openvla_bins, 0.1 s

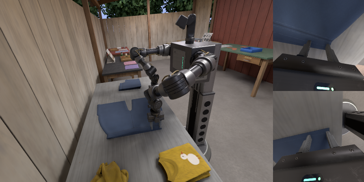R 190 50 1334, 9 89 45, 98 -15 9, 50. L 140 261 930, 9 89 45, 99 -15 9, 50. Base. Camera 680, -9 -89 -45

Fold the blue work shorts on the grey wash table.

128 129 128 128 128 128 116 128 128 128 128 128 128 116 128 128 128
